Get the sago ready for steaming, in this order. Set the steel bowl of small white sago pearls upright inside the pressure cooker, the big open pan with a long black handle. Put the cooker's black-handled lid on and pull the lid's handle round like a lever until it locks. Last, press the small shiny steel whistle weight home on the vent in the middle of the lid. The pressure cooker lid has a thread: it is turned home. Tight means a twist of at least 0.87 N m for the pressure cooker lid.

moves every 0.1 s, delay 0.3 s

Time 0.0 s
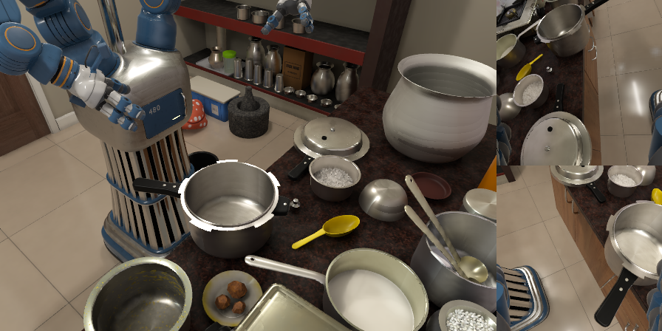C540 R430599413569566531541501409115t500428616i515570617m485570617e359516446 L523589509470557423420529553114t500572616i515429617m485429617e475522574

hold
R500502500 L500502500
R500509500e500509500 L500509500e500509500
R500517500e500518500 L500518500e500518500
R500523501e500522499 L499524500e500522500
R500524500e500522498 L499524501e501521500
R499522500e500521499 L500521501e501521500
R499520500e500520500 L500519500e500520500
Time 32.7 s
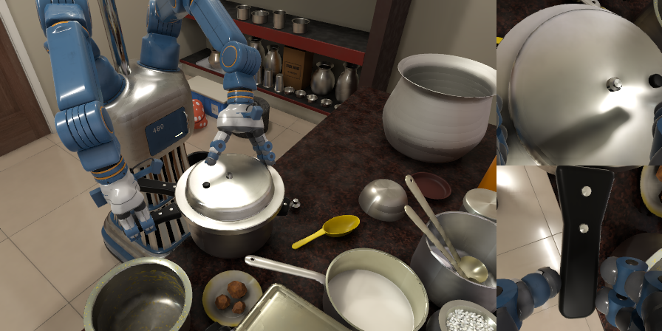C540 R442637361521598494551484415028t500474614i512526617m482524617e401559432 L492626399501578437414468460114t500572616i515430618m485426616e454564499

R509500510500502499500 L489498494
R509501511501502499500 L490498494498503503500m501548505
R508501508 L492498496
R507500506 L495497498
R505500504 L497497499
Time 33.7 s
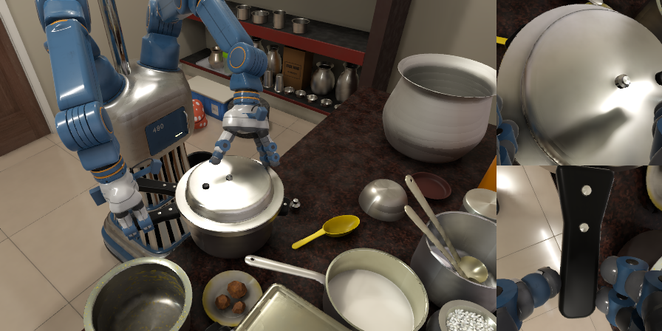C540 R441638363521598494547484413028t500474614i513526617m483524617e401557433 L495628401498578437412469464114t500572616i515430618m485436620e457565500

R503500504t500514494i502486494m501486494 L492497495m500532502
R503500505501501500500t500505498i501495498m500495498 L494488496m500531502
R502500507502502502500t500499500i500501500m500501500 L496477500m500530503
R501501509503503502500t500499500 L503470513499500502500m500504501
R501501510503503502500t500498500i500501500m500501500 L506469525501499501500m501498500
R500500510503504503500t500498500i501502500m501502500 L506479536503497500500m501482497e493466522
R500500509503505503500t500494500i501506499m501507499 L503488541504497500500m500479495
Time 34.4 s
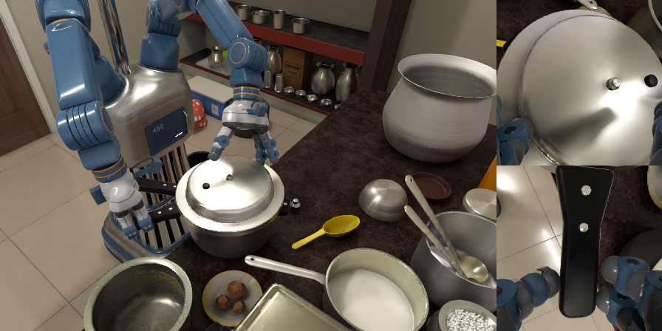C540 R440638364519598495546486412031t500473615i512527618m482526618e402557434 L494622402496577436413467465108t500572616i515430618m484453623e458561502

R499499509503505502500t500486501i502513499m502515499 L503492544505497500500m500482495
R499499510503505502500t500482501i503517499m502517499 L503493544505496499500m500488496
R500499511503506503500t500480501i502519500m502519500 L502493544505497499500
R501499511503507503500t500480500i501519500m501519500 L502493544505497499500
R503498511503508502500t500481500i500518500m500519500 L503493544505497499500
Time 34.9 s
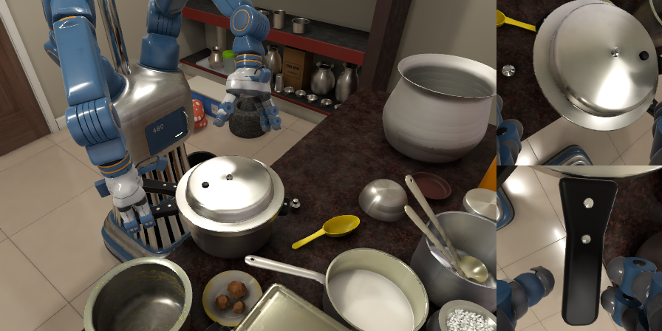C540 R441638369515599499539493408043t500467615i513533617m483532617e403556436 L496613420499580440414468459114t500572616i515430618m485436620e455546513

R504498511503508502500t500481500i500518500m500519500 L502493543505497499500m500499499
R503499512502507501500t500487500 L502493543505496499500
R502500512500506500500t500493499 L502493543505496499500
R502499511500506500500 L502493544505497499500
R502500510500506500500 L502493544505497500500
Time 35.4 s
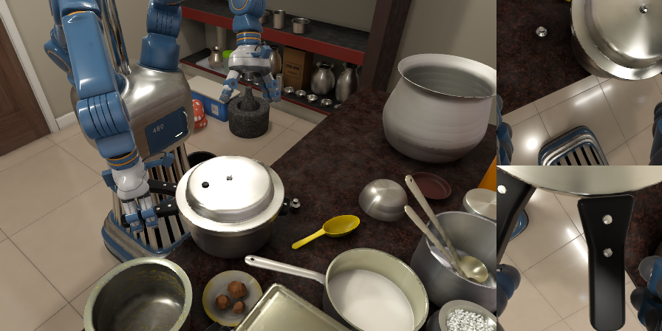C540 R442637376510599503526500403104t500435617i515562618m485561618e406554440 L497609447505586448417475450114t500572616i515430618m485430618e449531532

R503500510500506500500m500501500 L502494543505497500500
R503499510500506500500 L502494543505497499500
R503499510500506500500m501500500 L502493543505496499500
R503499510500506500500m501499500 L502493543505497499500
R503500510500505500500m501498500 L502494542505497499500
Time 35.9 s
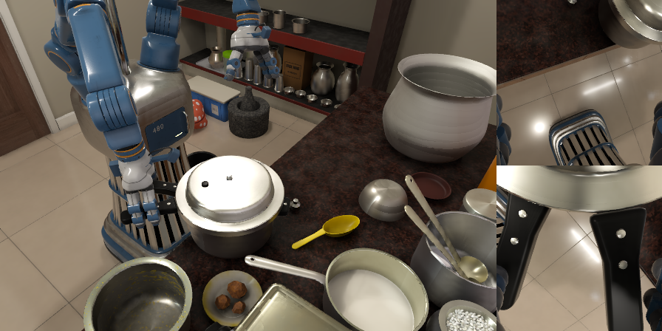C540 R443637381510599502514500401113t500431616i515567617m484568617e407550444 L498606471509590456420480443114t500572616i515430618m485430617e445524548

R503500509500505500500 L502494538504497500500
R503499508500505500500m501497501 L501496528503498500500
R503499507500505500500m501496501 L501497517502499499500
R503500506500504500500 L500499507
R502500506499503500500m501495502 L500499502501499500500
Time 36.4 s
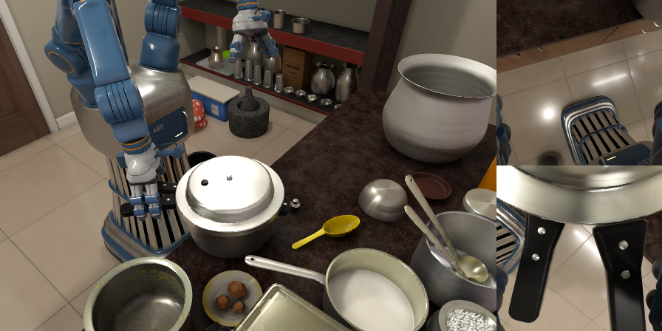C540 R445637386511599501504500400114t500431616i515567617m484569616e408548447 L499603492512592463423485438114t500572616i515430618m485429617e442522562

R502502505495503500500
R502505505491503500500
R502507505488503501500m502494502
R502508504487502501500
R502505502491501501500 L500500500
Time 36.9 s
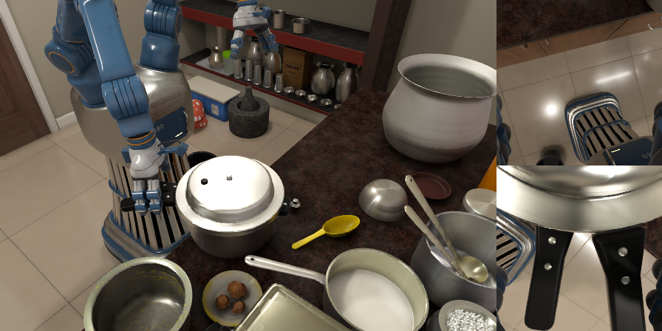C540 R446638389510599496496497400114t500431616i515567617m484569616e409546450 L499602496513593466424487436114t500572616i515430618m485429617e442522566

Rm501494503
R500500501m501494503
hold
Rm501494502
hold
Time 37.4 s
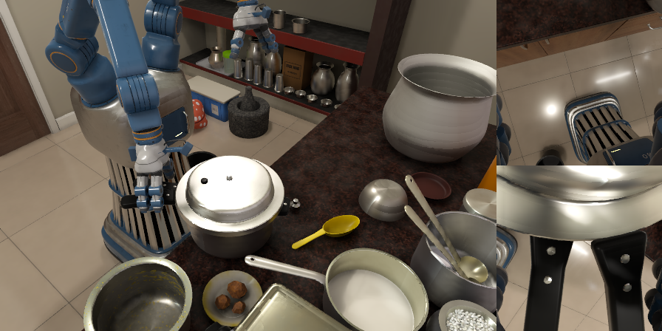C540 R447641390509597479492480402114t500431616i515567617m485568617e412543457 L499602496513593466424487436114t500572616i515430618m485429617e442522566

L500499501
hold
hold
L500499500
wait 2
R500501502t500506500i500495500m500499500
R500502502500499500500m500501500
R500502501500498500500t500505500
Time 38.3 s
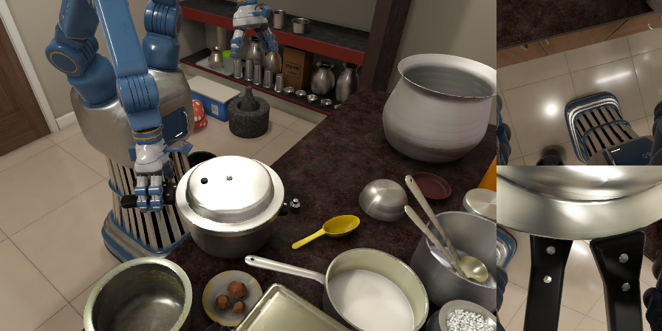C540 R447640390509597479493480402113t500431616i515567617m485567618e412543457 L499602496513593466424487436114t500572616i515430618m485429617e442522566

R499502499500497500500t500505500
R498501498499496500500t500505500i501501500
R498501497499496500500t500505500
R499501499499498499500t500505500
R499501500498499499500t500505500
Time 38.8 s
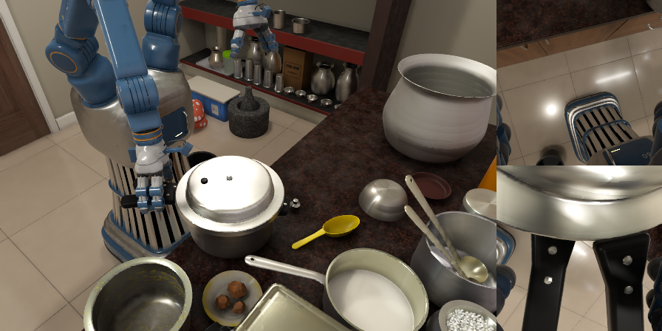C540 R446641390510597479497479402104t500439616i515563617m485569617e411543457 L499602496513593466424487436114t500572616i515430618m485429617e442522566

R498500501498500500500t500502501i500498501m500498501
R498500503t500506501i500493501m500493502
R499501504498501500500t500512501i500488502m500488503
R499501504498501500500t500516500i500485502m499484504
R499501504498501500500t500515500i500488502
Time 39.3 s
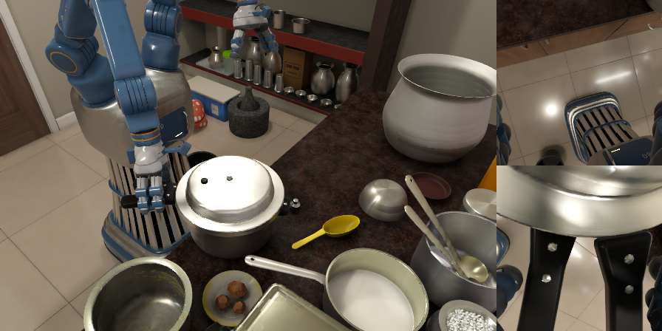C540 R446642390511597477499477403100t500443616i515563618m485568617e411543457 L499602496513593466424487436114t500572616i515430618m485429617e442522566

R499500503498501500500t500515498i500487500m500487501
R499500503498501500500t500514498i501488500m500489500
R499500503498501500500t500514497i501488499m500490499
R499499503498502500500t500515497i501486498m500491498
R499499503498502500500t500514497i501485498m500491498
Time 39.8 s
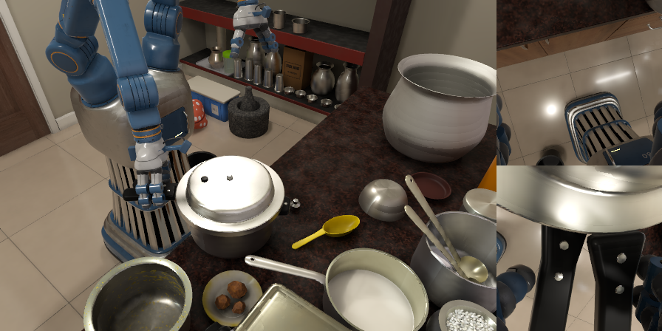C540 R445642392510596473496473404077t500454616i515552619m485555620e411541460 L499602496513593466424487436114t500572616i515430618m485429617e442522566

R500498503498502500500t500514497i501485498m500491498
R500497503499502500500t500515496i501484497m500490498
R500497503499502500500t500516496i501484497m500490498
R500497503t500515496i502484497m500490498
R501497503500501500500t500514496i502484496m500491498
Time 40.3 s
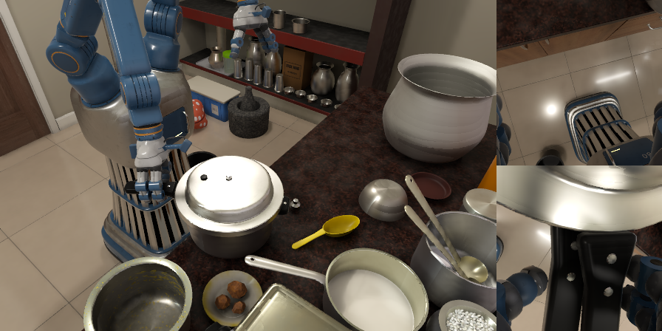C540 R445642394509595469492470405054t500466615i514542618m485542618e413541463 L499602496513593466424487436114t500572616i515430618m485429617e442522566

Ri502483496
Rt500514495
R502497501499499500500 L500500501
Ri503483496
hold
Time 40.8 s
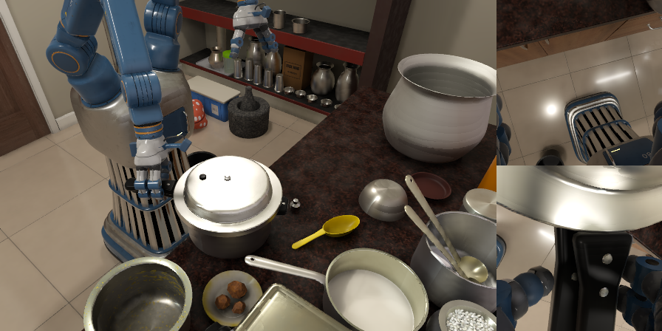C540 R444642395508595470490470405049t500468615i514540618m484539617e414541464 L499602496513593466424487436114t500572616i515430618m485429617e442522566

hold
hold
hold
hold
hold
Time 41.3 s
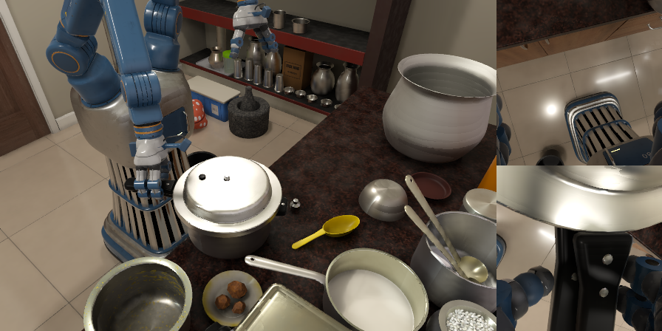C540 R444642395508595470490470405049t500468615i514540618m484539617e414541464 L499602496513593466424487436114t500572616i515430618m485429617e442522567

Ri504483495
hold
Rm501491498
hold
hold
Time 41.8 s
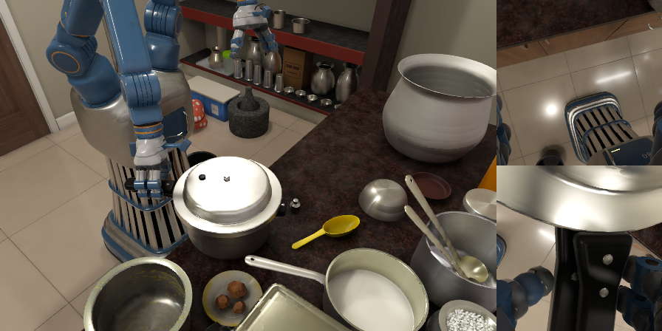C540 R444642395508595470490470405049t500468615i514540618m484539617e414541464 L499602496513593466424487436114t500572616i515430618m485429617e442522567

hold
R503498501i505483495
hold
hold
hold
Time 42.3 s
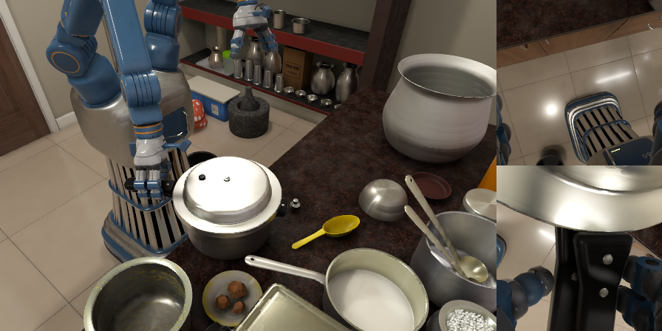C540 R444642394508595470490470405049t500468615i514540618m484539617e414541464 L499602496513593466424487436114t500572616i515430618m485429617e442522567

hold
hold
hold
hold
hold
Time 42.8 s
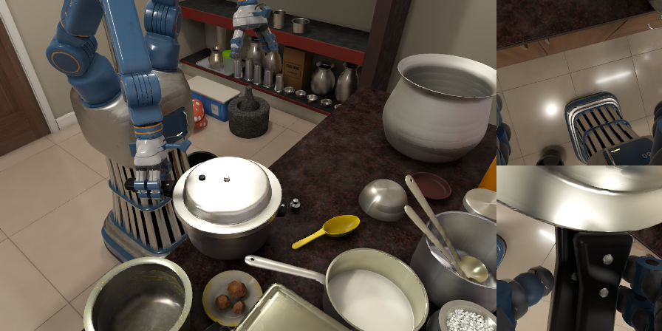C540 R444642394508595470489470405049t500468615i514540618m484539617e414541464 L499602496513593466424487436114t500572616i515430618m485429617e442522567

Ri506483495
hold
hold
hold
hold
Rt500513495
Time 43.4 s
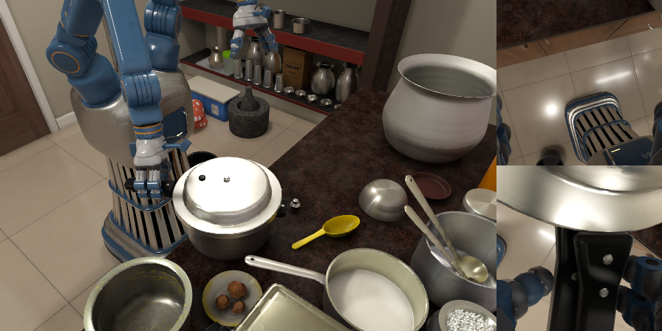C540 R444642394508595470489470405049t500468615i514540618m484539617e414541464 L499602496513593466424487436114t500572616i515430618m485429617e442522567

Rm502492498
hold
hold
Ri507483495
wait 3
Ri503487496
Rt500508499i503489498m501495500
Rt500495505i504498502m501505503
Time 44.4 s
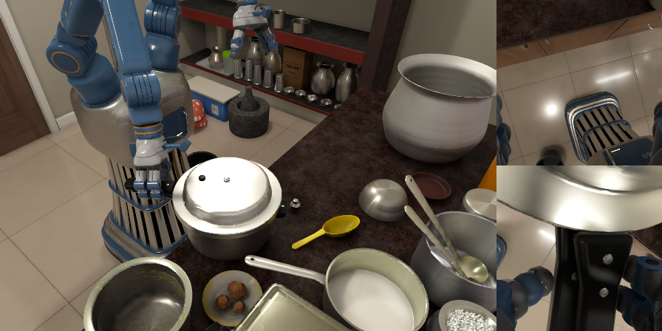C540 R444642394508595470489470405049t500468615i514540618m484539617e414541464 L499602496513593466424487436114t500572616i515430618m485429617e442522567

Rt500475505i502512503m501520503
Rt500464501i502524501m501529500
Rt500466496i500526498m500524498
R499500500m500514497
Rt500490496i500511497m500508497
Ri500505498
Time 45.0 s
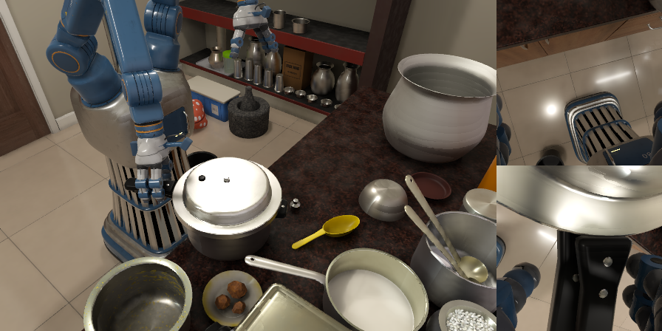C540 R445642395508595469490470405081t500450621i515551621m485555621e414541464 L499602496513593466424487436114t500572616i515430618m485429617e442522567

Ri500501499m500501499
R499490502499501498500t500506500i500494500m500494500
R498475505499502496500t500512500i500489500m500488500
R501461507498503494500t500511500i500489500m500489500
R507454508498504493500t500510499i500491499m500490499
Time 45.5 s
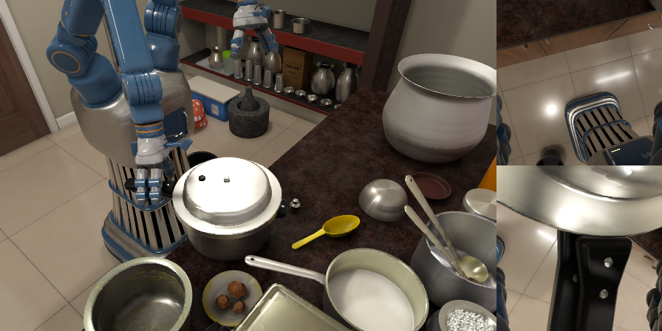C540 R445642395508595469491469405115t500429616i515570618m485570617e414541465 L499602496513593466424487436114t500572616i515430618m485429617e442522567

R521459507498505492500t500510499i500491499m500490499
R538470504497505491500t500511499i500490499m500489499
R549481502497504492500t500511498i500489498m500488497
R553487501498504492500t500512496i500488496m500487495
R553490502498504492500t500513494i500487494m500487493
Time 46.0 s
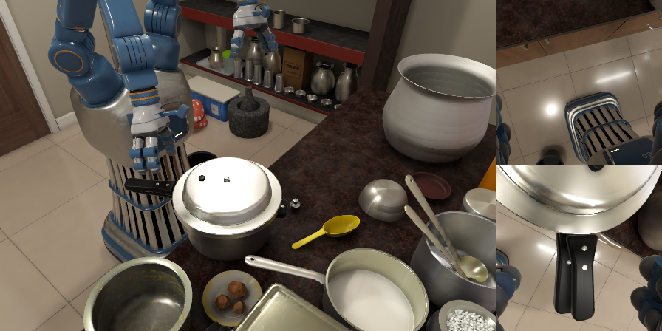C540 R449622398517592465481468407089t500443616i515555618m485554617e406532473 L499602496513593466424487436114t500572616i515430618m485429617e442522566

R553492502497504492500t500513493i500487493m500487494
R554495503497504491500t500512495i500488495m500488496
R554498504498504491500t500511497i500488497m500489498
R554501505498504492500t500510499i500489499m500488500
R554503505497504492500t500512500i500488500m500489500
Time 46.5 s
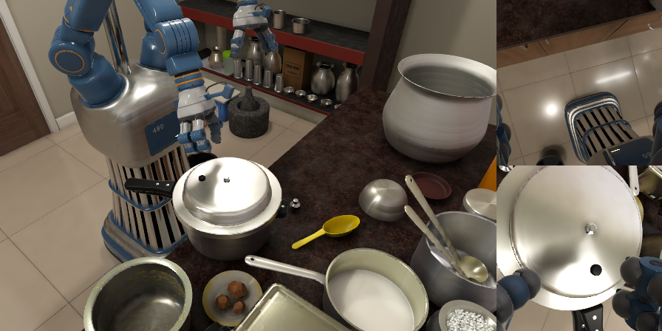C540 R478615399528587459468468411054t500461611i515538612m485536611e418539478 L499602496513593466424487436114t500572616i515430618m485429617e442522567

R554503506497504491500t500503499i500498499m500498499
R553504506497504491500t500501500i500499500m500499500
R551508505497504492500t500504500i500495500m500497500
R550513504497504492500t500506497i500495498m500495498
R542524504498503493500t500501500i500499500m500499500
